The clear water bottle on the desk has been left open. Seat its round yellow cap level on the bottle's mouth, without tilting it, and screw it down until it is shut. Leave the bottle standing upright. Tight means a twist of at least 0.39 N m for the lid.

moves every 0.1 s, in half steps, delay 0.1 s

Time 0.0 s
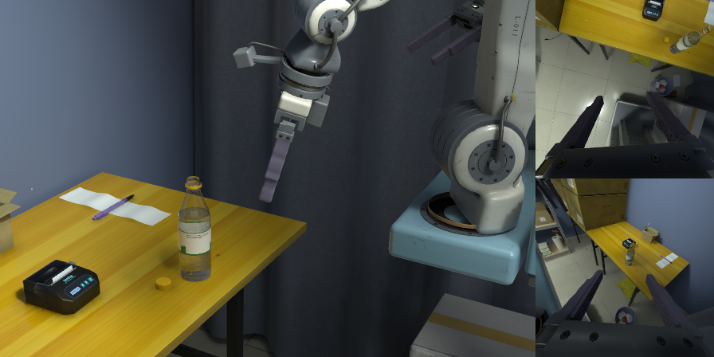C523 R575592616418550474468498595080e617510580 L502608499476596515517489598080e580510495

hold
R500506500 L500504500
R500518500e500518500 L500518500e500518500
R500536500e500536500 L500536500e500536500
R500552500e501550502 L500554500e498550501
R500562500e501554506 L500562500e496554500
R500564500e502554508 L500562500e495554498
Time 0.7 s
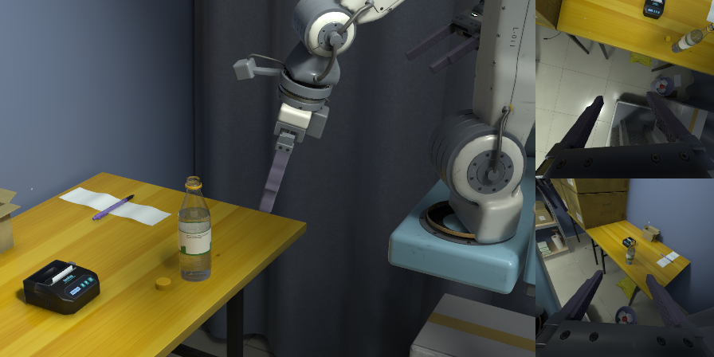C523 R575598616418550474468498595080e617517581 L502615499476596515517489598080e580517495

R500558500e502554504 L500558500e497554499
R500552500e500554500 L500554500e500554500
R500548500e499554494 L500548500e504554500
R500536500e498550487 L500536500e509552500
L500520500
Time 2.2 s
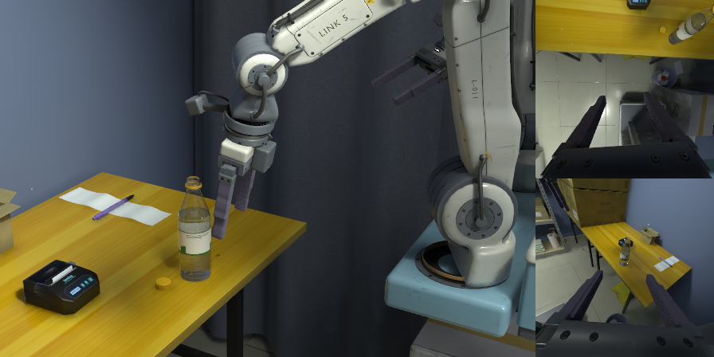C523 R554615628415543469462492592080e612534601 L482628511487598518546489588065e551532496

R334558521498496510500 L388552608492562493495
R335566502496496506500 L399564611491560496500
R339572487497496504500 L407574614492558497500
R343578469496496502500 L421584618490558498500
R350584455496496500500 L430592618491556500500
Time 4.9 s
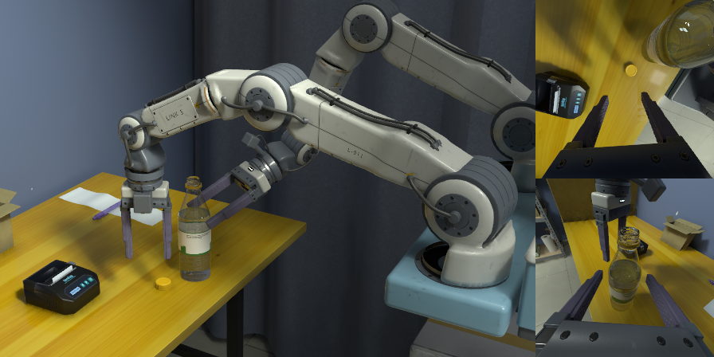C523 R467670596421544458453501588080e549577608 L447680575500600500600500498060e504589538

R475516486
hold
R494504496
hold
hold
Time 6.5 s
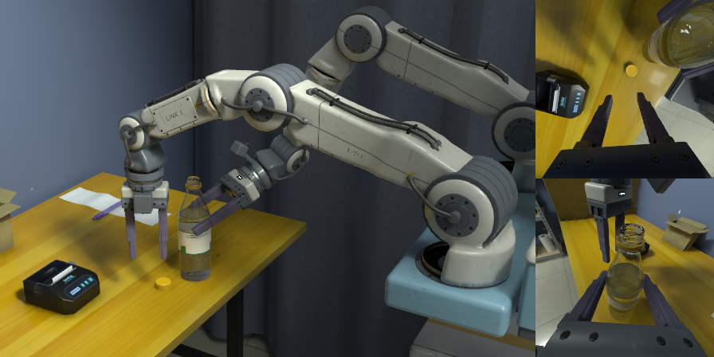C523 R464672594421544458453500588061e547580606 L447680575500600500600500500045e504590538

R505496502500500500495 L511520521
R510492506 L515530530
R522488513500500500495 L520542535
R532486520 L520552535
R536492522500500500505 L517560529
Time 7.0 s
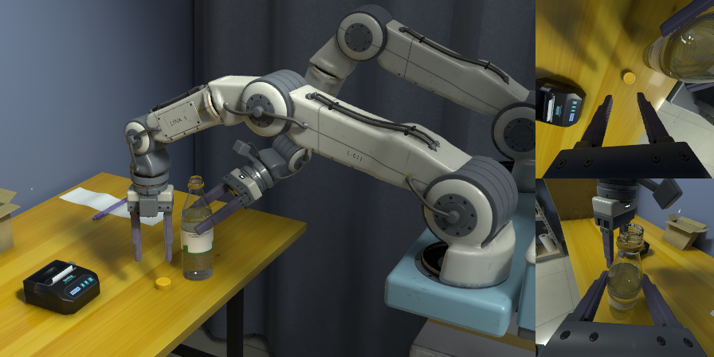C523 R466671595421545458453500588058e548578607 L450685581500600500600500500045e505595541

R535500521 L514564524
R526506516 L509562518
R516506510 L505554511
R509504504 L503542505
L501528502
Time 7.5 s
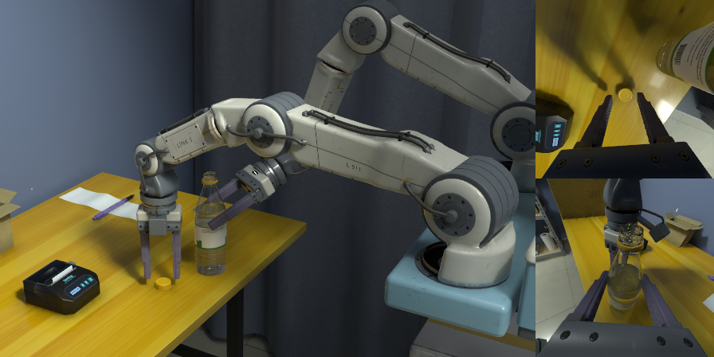C523 R472672599421545458453500588058e550577610 L452698585500600500600500500045e505605544

R503500501 L500514500
R500500500500500500505 L500506500
hold
hold
hold
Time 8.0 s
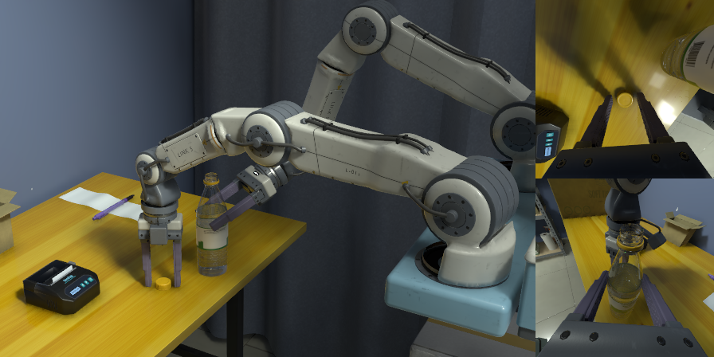C523 R472672599421545458453500588057e550577610 L452701585500600500600500500045e505606544

hold
hold
L500500500498498501495
hold
L500500500500498500495
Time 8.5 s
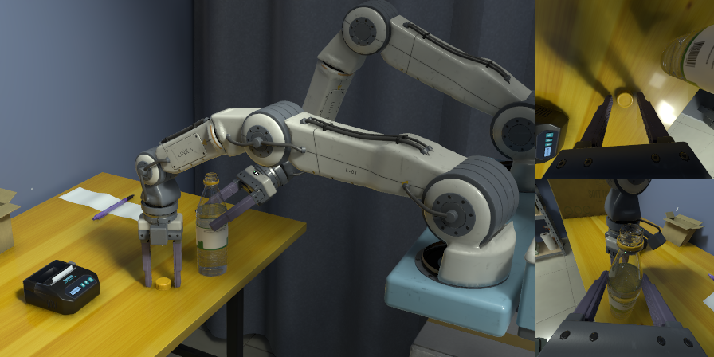C523 R472672599421545458453500588057e550577610 L452701585500600500600500500040e505607544

hold
L500498500500500500495
hold
L500500500500500500495
L500496500
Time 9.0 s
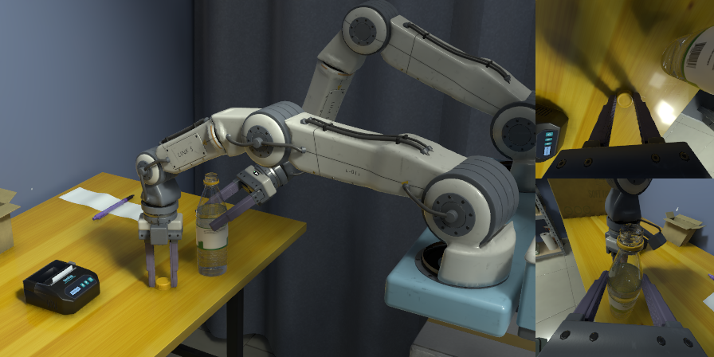C523 R472672599421545458453500588057e550577610 L452701585500600500600500501031e505607544

L499480498500498500500
L497454499
L496412497500494500500
L496378497500492500500
L499352498500490500500
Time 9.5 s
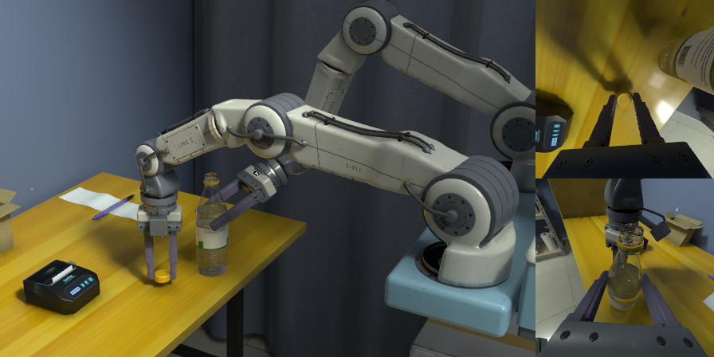C523 R472672599421545458453500588057e550577610 L452692585500600500600500503031e506597543

L505344502500490500500
L513344507500488500500
L525346514500486500500
L540352527499484498500
L557364538499482498500
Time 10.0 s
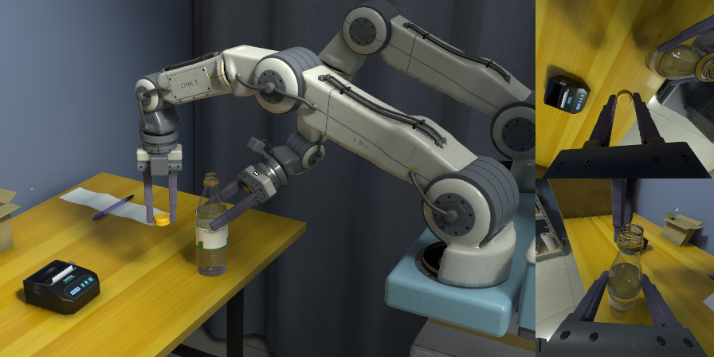C523 R472672599421545458453500588057e550577610 L454659586499600500599501512031e512579541

L581390554499480498500
L598422565500478500500
L595468564500476500500
L580508552500478500500
R500500500500500500500 L550532533500484500500
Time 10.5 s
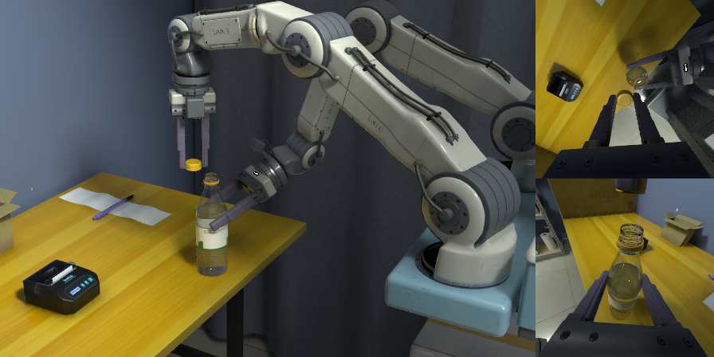C523 R472672599421544458453500588057e550577610 L471641598499600500596501527031e523569546

L527534518500490500500
L511522508500494500500
L504512503
hold
hold
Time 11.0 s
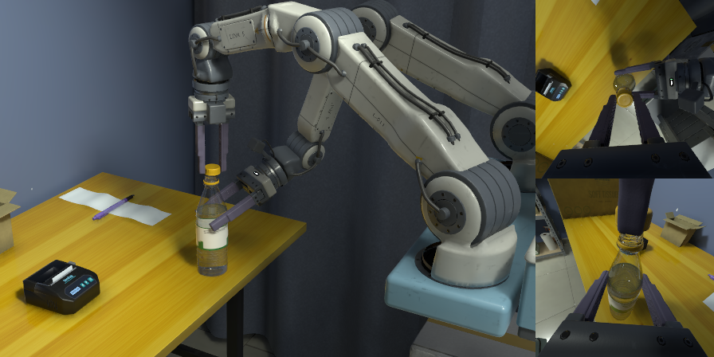C523 R472672599421544458453500588057e550577611 L476647601499600500594501533031e524569547

hold
hold
hold
L499500498500500500492
L496500497
L496502497502500499500
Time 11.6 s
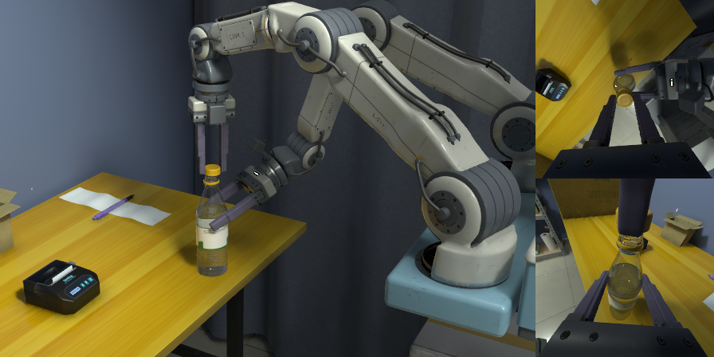C523 R472672599421544458453500588057e550577611 L476647601500600500594501533030e524569547

L497504499
L500510500
L500512500
L500514500
L500514500
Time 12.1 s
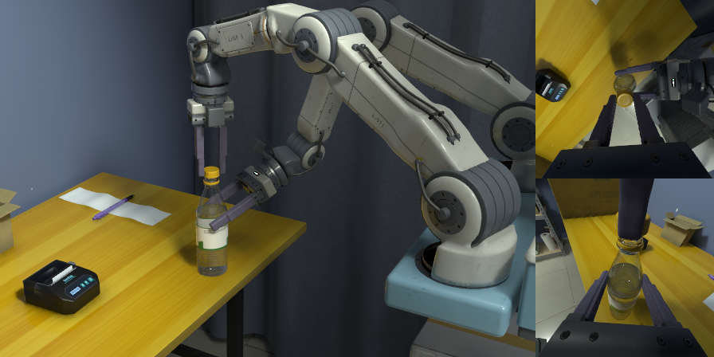C523 R472672599421544458453500588057e550577611 L476648601500600500594500533030e524570547

hold
hold
hold
L500506500500516500500
L500506500500536500500
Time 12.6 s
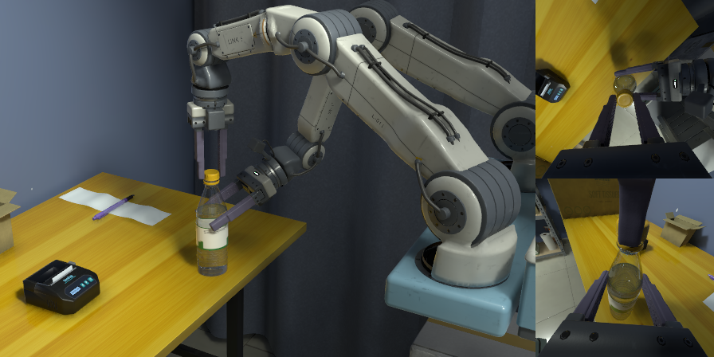C523 R472672599421544458453500588057e550577610 L476649601500600500595500533030e524570547

L500506500500566500500
L500506500500592500500
L500506500500616500500
L500506500500632500500
L500506500500640500500
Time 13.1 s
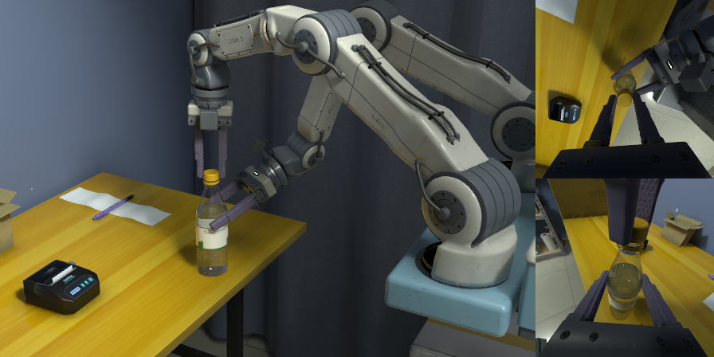C523 R472672599421544458453500588057e550577610 L476649601500600500597500477030e524570547

L500506500500644500500
L500506500500644500500
L500506500500644500500
L500506500500644500500
L500506500500646500500
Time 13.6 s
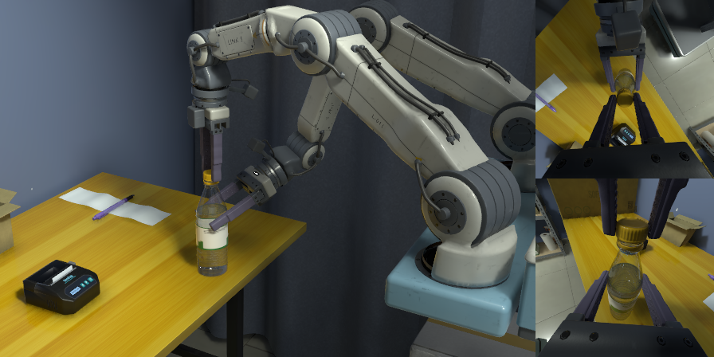C523 R472672599421544458453500588057e550577611 L476649601500600500531500405030e523570547

L500506500500646500500
L500506500501646502500
L498506501501646502500
L498506501501646502500
L498506501500644500500
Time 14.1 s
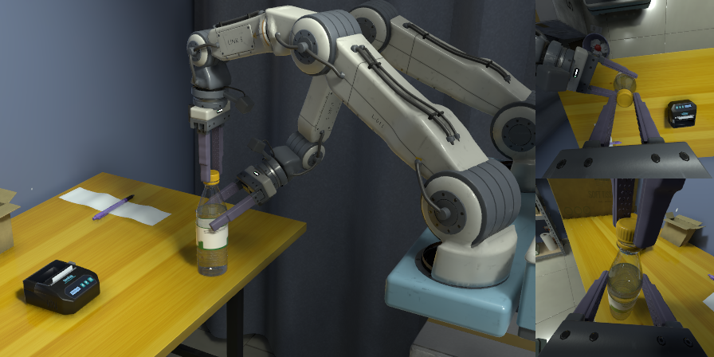C523 R472672599421544458453500588057e550577610 L476650600500600500433500425030e523570547

L499504503500644500500
L501504502500644500500
L501504502500646500500
L501504502502646499500
L501504502502644499500
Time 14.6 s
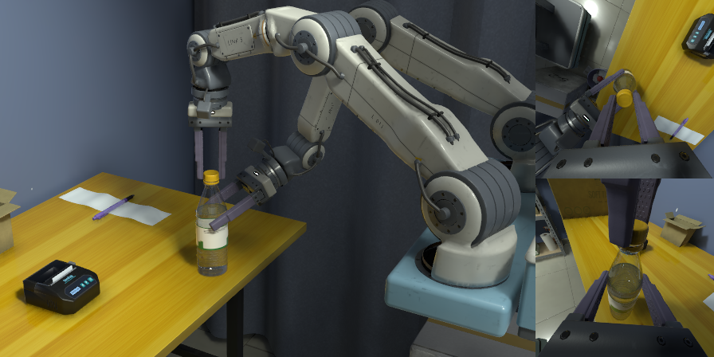C523 R472672599421544458453500588057e550577611 L476650601500600500402500519030e523570547

L501504502502638499500
L501504502500628500500
L501504502500614500500
L500504500500600500500
L502504499500586500500
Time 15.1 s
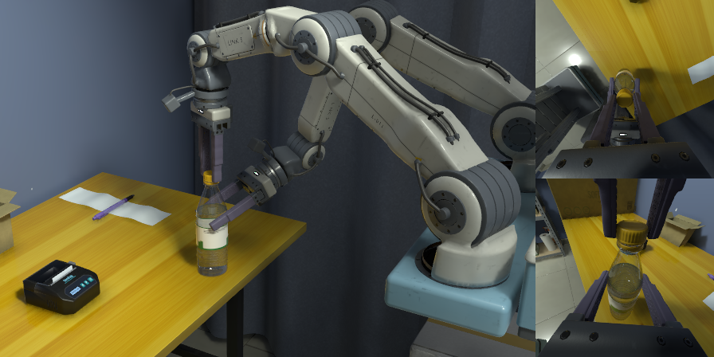C523 R472672599420544459454500589057e550577610 L475650601500600500455500589030e523570547

R501500497500496500505 L502504499499574498500
L502504499499564498500
L502504499500552500500
L502504499500536500500
hold
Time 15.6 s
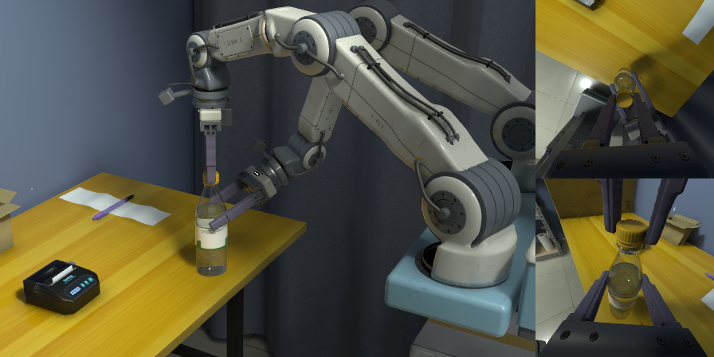C523 R472672599420545460456500590056e550577610 L475650601500600500497500600031e523570547

hold
hold
hold
R501500497500494500524 L502504499500508500529
hold
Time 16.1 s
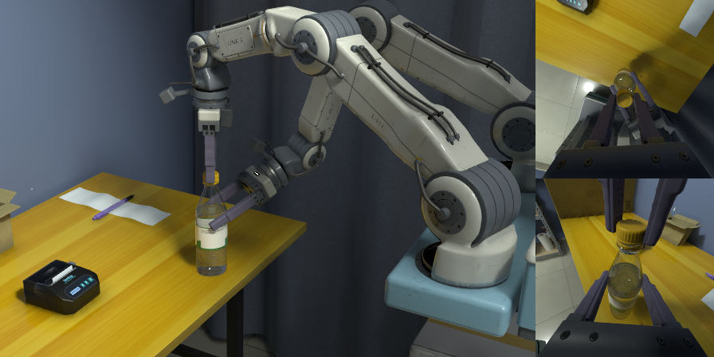C523 R472672599420545460455500589056e550577610 L475650601500600500502500600036e523570547

hold
hold
R505498502 L500492500
R513492507 L500480500
R530480516 L503456496503500501500
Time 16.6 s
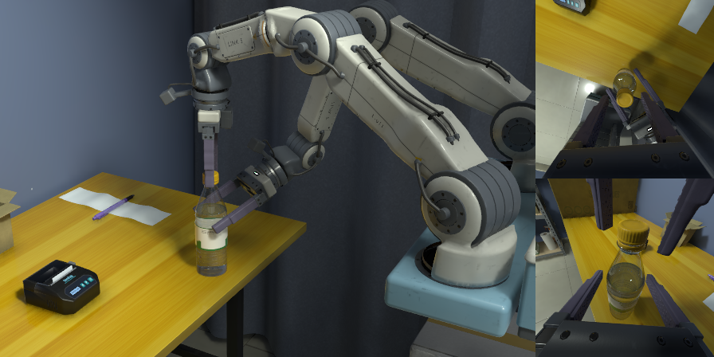C523 R473672599421545458453500588080e550577611 L476650601500600500505500600060e524570547

R550466529 L507430492507500505500
R564454535 L514416484513500512500
R573450539 L522416473520500517500
R575450538 L528432466523500520500
R573452537 L530450462526500521500
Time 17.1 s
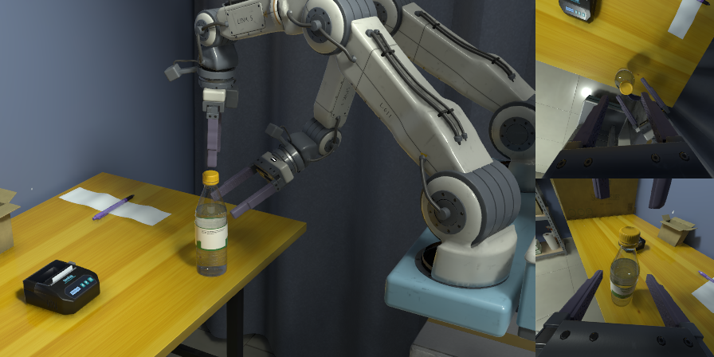C523 R484664605421545458453500588080e560567616 L478636598493599508505492600060e532554537

R561458532 L528468466523500520500
R546470524 L522482473517500516500
R528482515 L514492484
L507498492504500504500
R505496502
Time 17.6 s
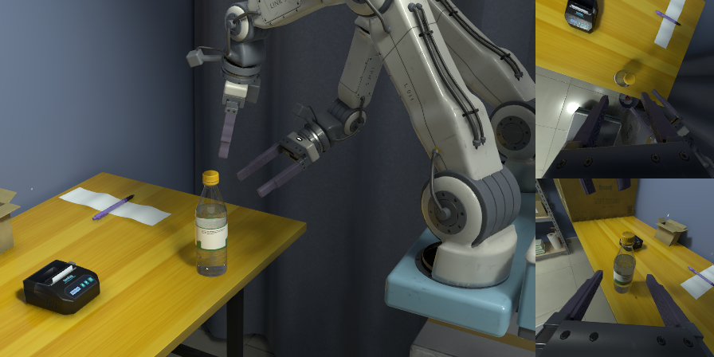C523 R494657611421544458453500588080e567561618 L483630592482596522507479598060e541543527

hold
hold
hold
hold
hold
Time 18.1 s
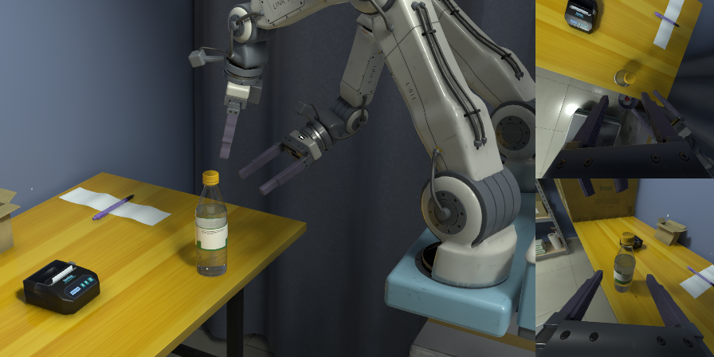C523 R495657611421545458453500588080e567561618 L483630592481596522507479597060e541543527

hold
hold
hold
hold
hold
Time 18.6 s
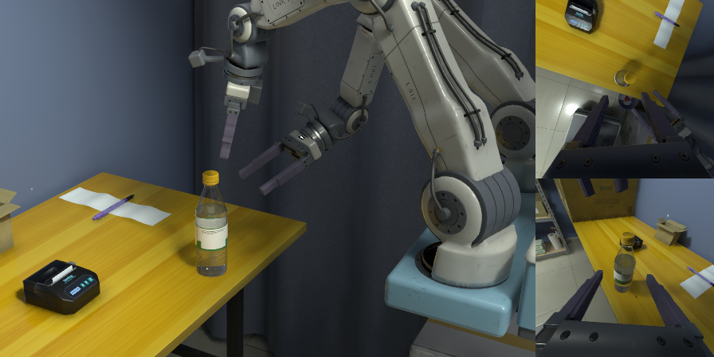C523 R495657611421545458453500588080e567561618 L483630592481596522507479597060e541543527

done
